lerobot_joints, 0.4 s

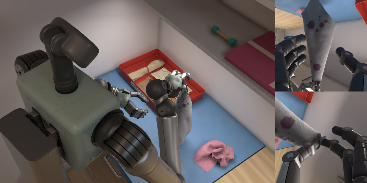R joints 18 18 -29 140 -20 -96 34, 536 -99 396, 84 6 -55, 50 33 80, 0, tips 0 -11 145, 23 30 147, 0 6 144, -23 30 147. L joints -12 7 5 121 -69 -27 -66, 453 41 207, 50 -75 -43, 83 55 0, 59, tips 0 39 145, 23 -37 147, 0 -38 147, -23 -38 147. Torso joints 870. Base. Camera -284 -606 1349, 50 47 -73, 69 -73 1
{"right_j1.pos": 18.2, "right_j2.pos": 18.0, "right_j3.pos": -28.7, "right_j4.pos": 139.8, "right_j5.pos": -20.0, "right_j6.pos": -96.5, "right_j7.pos": 33.6, "right_grip.pos": 0, "right_thumb_x.pos": 0.0, "right_thumb_y.pos": -11.1, "right_thumb_z.pos": 145.4, "right_index_x.pos": 23.0, "right_index_y.pos": 29.6, "right_index_z.pos": 146.9, "right_middle_x.pos": 0.0, "right_middle_y.pos": 5.8, "right_middle_z.pos": 143.6, "right_ring_x.pos": -23.0, "right_ring_y.pos": 29.7, "right_ring_z.pos": 147.0, "left_j1.pos": -11.8, "left_j2.pos": 7.1, "left_j3.pos": 5.1, "left_j4.pos": 121.3, "left_j5.pos": -69.4, "left_j6.pos": -26.8, "left_j7.pos": -66.0, "left_grip.pos": 47, "left_thumb_x.pos": 0.0, "left_thumb_y.pos": 39.2, "left_thumb_z.pos": 145.2, "left_index_x.pos": 23.0, "left_index_y.pos": -37.5, "left_index_z.pos": 146.6, "left_middle_x.pos": 0.0, "left_middle_y.pos": -38.0, "left_middle_z.pos": 146.8, "left_ring_x.pos": -23.0, "left_ring_y.pos": -38.1, "left_ring_z.pos": 146.9, "t1.pos": 870.1, "forward.pos": 0.0, "left.pos": 0.0, "turn_left.pos": 0.0}

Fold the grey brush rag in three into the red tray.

{"right_j1.pos": 16.6, "right_j2.pos": 15.1, "right_j3.pos": -26.4, "right_j4.pos": 139.7, "right_j5.pos": -20.4, "right_j6.pos": -96.2, "right_j7.pos": 18.3, "right_grip.pos": 0, "right_thumb_x.pos": 0.0, "right_thumb_y.pos": -7.4, "right_thumb_z.pos": 143.7, "right_index_x.pos": 23.0, "right_index_y.pos": 29.6, "right_index_z.pos": 146.9, "right_middle_x.pos": 0.0, "right_middle_y.pos": -1.4, "right_middle_z.pos": 140.3, "right_ring_x.pos": -23.0, "right_ring_y.pos": 30.5, "right_ring_z.pos": 147.6, "left_j1.pos": -11.8, "left_j2.pos": 7.1, "left_j3.pos": 5.1, "left_j4.pos": 121.3, "left_j5.pos": -69.4, "left_j6.pos": -26.9, "left_j7.pos": -66.0, "left_grip.pos": 48, "left_thumb_x.pos": 0.0, "left_thumb_y.pos": 40.2, "left_thumb_z.pos": 145.2, "left_index_x.pos": 23.0, "left_index_y.pos": -37.8, "left_index_z.pos": 146.6, "left_middle_x.pos": 0.0, "left_middle_y.pos": -38.5, "left_middle_z.pos": 146.8, "left_ring_x.pos": -23.0, "left_ring_y.pos": -38.4, "left_ring_z.pos": 146.9, "t1.pos": 870.1, "forward.pos": 0.0, "left.pos": 0.0, "turn_left.pos": 0.0}
